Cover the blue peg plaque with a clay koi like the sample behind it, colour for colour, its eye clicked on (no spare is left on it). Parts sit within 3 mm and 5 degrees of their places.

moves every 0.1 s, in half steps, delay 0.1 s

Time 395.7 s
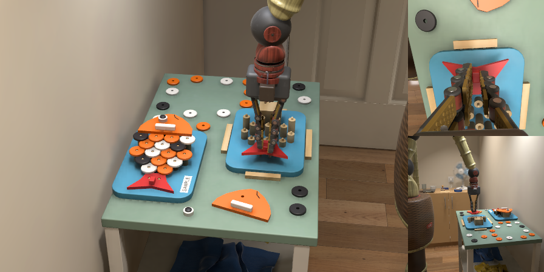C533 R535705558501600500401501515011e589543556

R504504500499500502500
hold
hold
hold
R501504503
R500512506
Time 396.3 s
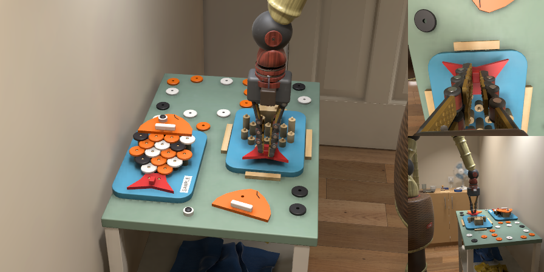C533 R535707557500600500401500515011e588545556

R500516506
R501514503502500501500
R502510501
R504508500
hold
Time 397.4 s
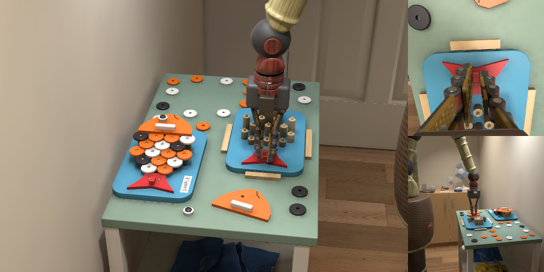C533 R535711558500600500401500515012e585548556

R502498501
hold
R502494501
R500480504500504500500
R499466513500510500523
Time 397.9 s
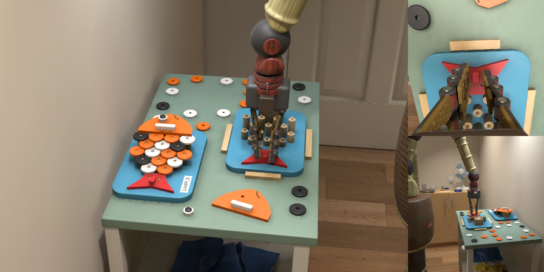C533 R535711558500600500401500515020e585548556

R490454537499528502500
R480452561499546502500
R470454581500562500500
R466462590500570500500
R466472594500574500500
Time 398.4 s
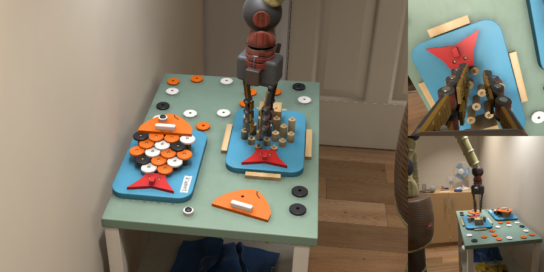C533 R530700571500600500412500548025e589543562

R466478594500574500500
R468486595501574498500
R466490594502572501500
R466502594502572501500
R464510594502572501500
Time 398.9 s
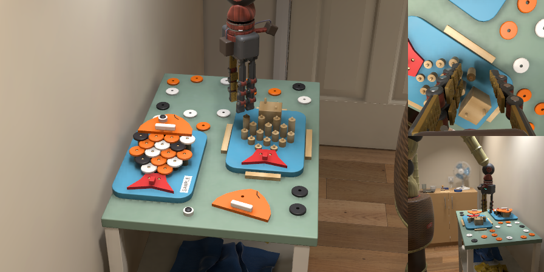C533 R520697595500600500459501591043e587545574

R469526589500570500500
R472540579502562501500
R481550559502546501500
R487552538502530501500
R496546516501516503500
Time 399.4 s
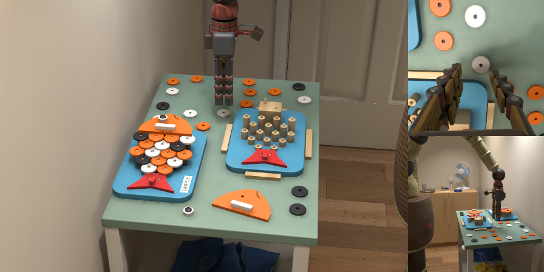C533 R513706615501600499510500599043e579556586

R501534507
R502516501
hold
hold
hold
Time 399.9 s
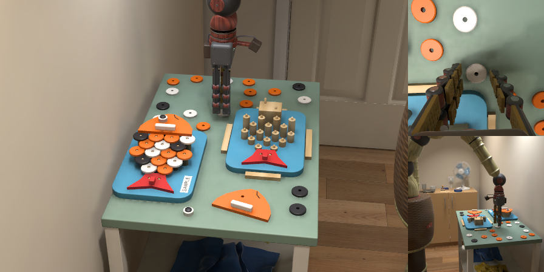C533 R512712616500600500515500599043e576561588

R506508500
R508518501
R508522501
R503516499500500500500
R503508499
hold
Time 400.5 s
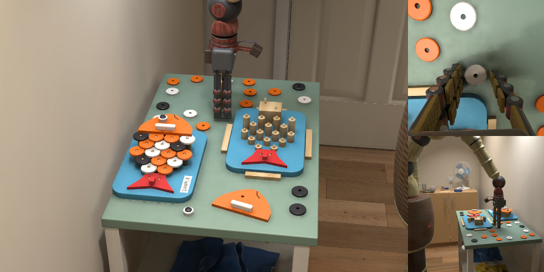C533 R513716616500600500514500599043e575563589

hold
R504498500500500500486
hold
hold
hold
hold
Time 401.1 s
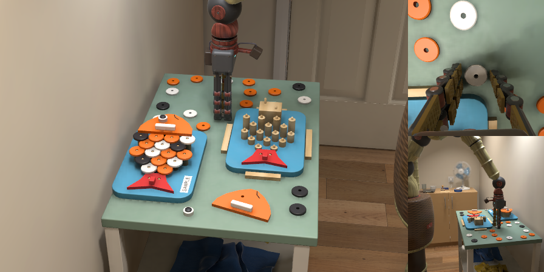C533 R513717616500600500514500599042e575564589

hold
R502498501
hold
R502488501
R503472499
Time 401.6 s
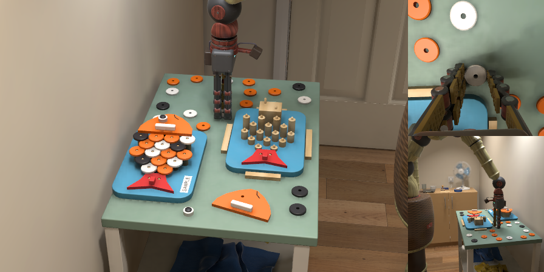C533 R513717616500600500514500599034e575564589

R506450491
R513430479
R521422459
R528424436
R535442417
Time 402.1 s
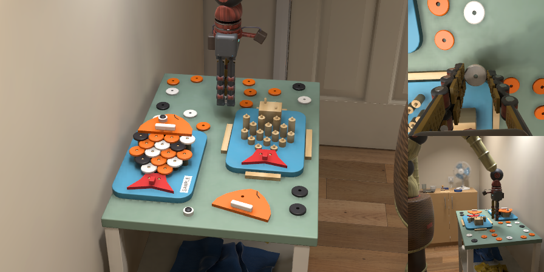C533 R515703611500600500514500599034e580554585

R540460406
R545480399
R546494398
R544508401
R542522407
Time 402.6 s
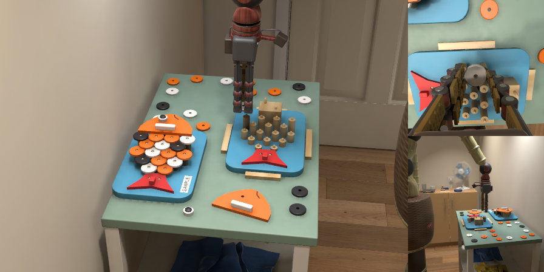C533 R525696587500600501514499599034e589543571

R533532423
R528538442
R519536463
R513532479
R506522491
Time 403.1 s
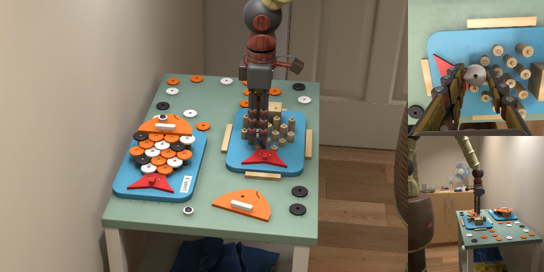C533 R532705571501600500514500599034e588544563

hold
hold
hold
R504504500
R504510500
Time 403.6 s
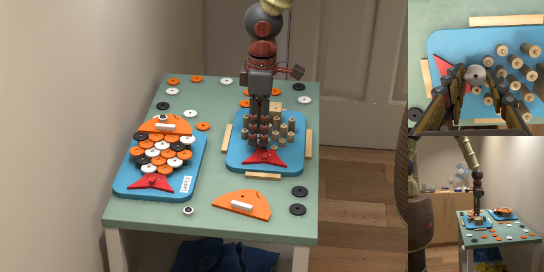C533 R532707571500600500514500599034e587546563

R504514500
R502510501
R502510501
R503508499
R504506500
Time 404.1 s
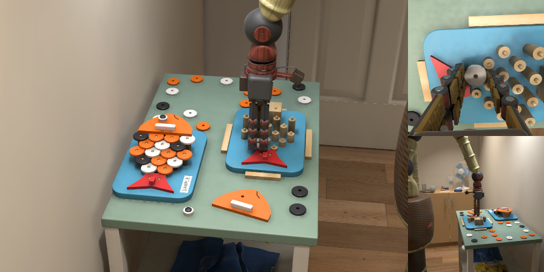C533 R532710571501600500514500599034e585548563

hold
hold
R502498501500500500510
R502498501500500500506
hold
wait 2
